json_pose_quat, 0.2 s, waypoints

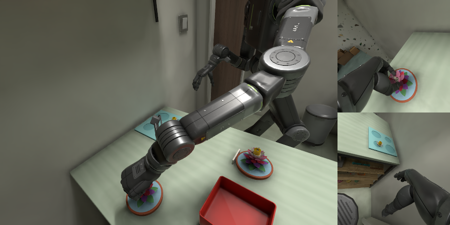R 294 -30 92, 0 0 -100, 91 42 0, 96, tips 15 -12 123, 21 106 124, 4 106 125, -13 107 122, -28 104 102. L 515 641 70, 9 -18 -98, -90 -44 0, 12, tips 16 -27 124, 16 -64 125, 6 -44 66, -10 -42 59, -21 -40 53. Base. Camera 350 896 492, 17 -83 -53, -98 -14 -10
{"right": {"position": [0.294, -0.030, 0.092], "rotation": [0.003, 0.537, 0.843, 0.000], "gripper": 0.096, "thumb": [0.015, -0.012, 0.123], "index": [0.021, 0.106, 0.124], "middle": [0.004, 0.106, 0.125], "ring": [-0.013, 0.107, 0.122], "little": [-0.028, 0.104, 0.102]}, "left": {"position": [0.515, 0.641, 0.070], "rotation": [0.052, 0.844, -0.528, 0.087], "gripper": 0.012, "thumb": [0.016, -0.027, 0.124], "index": [0.016, -0.064, 0.125], "middle": [0.006, -0.044, 0.066], "ring": [-0.010, -0.042, 0.059], "little": [-0.021, -0.040, 0.053]}, "base": [0.000, 0.000, 0.000]}

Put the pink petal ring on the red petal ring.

{"right": {"position": [0.295, -0.030, 0.092], "rotation": [0.003, 0.541, 0.841, 0.001]}, "left": {"position": [0.516, 0.639, 0.096], "rotation": [0.051, 0.844, -0.527, 0.087], "gripper": 0.033, "thumb": [0.015, -0.013, 0.125], "index": [0.015, -0.080, 0.126], "middle": [0.006, -0.043, 0.074], "ring": [-0.010, -0.040, 0.065], "little": [-0.021, -0.039, 0.059]}}
